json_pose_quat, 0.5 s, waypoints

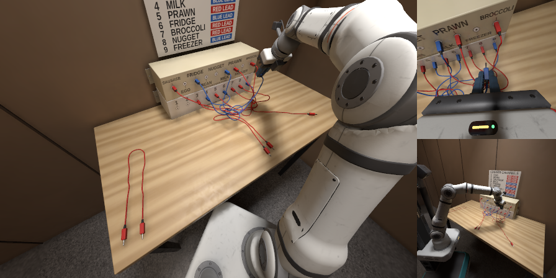R 646 241 187, 35 37 -86, 71 -71 -2, 11. Base. Head 26 52. Camera -9 182 491, 56 27 -78, 43 -90 0
{"arm": {"position": [0.646, 0.241, 0.187], "rotation": [0.107, -0.893, -0.367, -0.238], "gripper": 0.011}, "base": [0.000, 0.000, 0.000], "head": [0.450, 0.902]}

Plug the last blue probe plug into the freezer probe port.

{"arm": {"position": [0.699, 0.304, 0.179], "rotation": [0.148, -0.836, -0.457, -0.264], "gripper": 0.000}, "head": [0.432, 0.901]}
